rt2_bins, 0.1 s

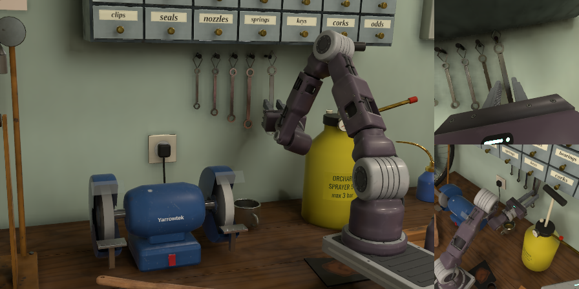R 645 -114 334, 92 -32 23, -32 -95 -2, 28. Camera -569 754 555, 85 -48 -23, -49 -87 3

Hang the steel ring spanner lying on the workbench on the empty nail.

0 132 127 128 128 127 128 255
